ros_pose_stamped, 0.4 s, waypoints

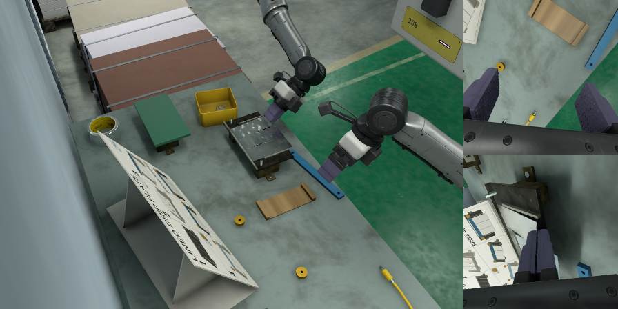R 515 -106 936, 71 1 -71, -71 -1 -71, 0. L 544 242 1081, 34 -20 -92, -89 -38 -25, 94. Base. Camera 1030 737 1806, -29 -63 -72, -90 43 -1
right_pose: {position: {x: 0.5153, y: -0.1061, z: 0.9358}, orientation: {x: -0.658, y: 0.648, z: -0.269, w: 0.274}}
right_gripper: {position: 0.0000}
left_pose: {position: {x: 0.5442, y: 0.2423, z: 1.0813}, orientation: {x: -0.806, y: 0.556, z: -0.201, w: 0.014}}
left_gripper: {position: 0.0940}
base: {forward: 0.0000, left: 0.0000, turn_left: 0.000}

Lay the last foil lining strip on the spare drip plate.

right_pose: {position: {x: 0.5129, y: -0.1057, z: 0.9323}, orientation: {x: -0.658, y: 0.649, z: -0.270, w: 0.269}}
right_gripper: {position: 0.0390}
left_pose: {position: {x: 0.5438, y: 0.2422, z: 1.0810}, orientation: {x: -0.806, y: 0.556, z: -0.201, w: 0.014}}
base: {forward: -0.0007, left: 0.0000, turn_left: 0.000}
